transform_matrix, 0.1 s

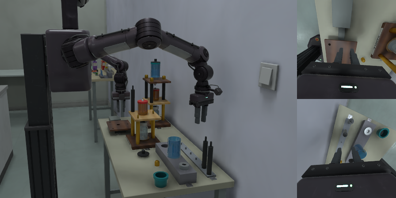R 589 -291 227, -1 0 -100, -90 -44 1, 32. L 342 346 113, 1 0 -100, 100 1 1, 22. Base. Camera 56 -1367 602, 26 94 -23, 97 -26 1
right matrix: 0.436 -0.900 -0.010 0.589 -0.900 -0.436 -0.001 -0.291 -0.004 0.010 -1.000 0.227; gripper: 0.032
left matrix: -0.006 1.000 0.006 0.342 1.000 0.006 -0.003 0.346 -0.003 0.006 -1.000 0.113; gripper: 0.022
base: 0.000 0.000 0.000

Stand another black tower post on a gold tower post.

right matrix: 0.493 -0.870 -0.005 0.602 -0.870 -0.493 -0.002 -0.313 -0.001 0.005 -1.000 0.202
left matrix: -0.006 1.000 0.006 0.342 1.000 0.006 -0.004 0.346 -0.004 0.006 -1.000 0.112
